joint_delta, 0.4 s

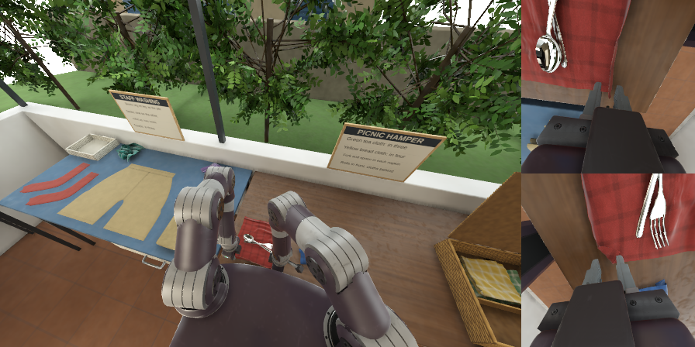R joints -44 60 37 96 0 -12 -44, 256 1 39, 1 1 -100, 100 -3 1, 30. L joints 11 54 51 98 -2 -24 -101, 255 224 38, 1 -1 -100, -100 3 -1, 26. Torso joints 883. Base. Head 15 48. Camera 18 22 957, 64 17 -74, 26 -97 0

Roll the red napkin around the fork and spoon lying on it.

R492543495459501504507500 L499544498462500497500500 B500500500
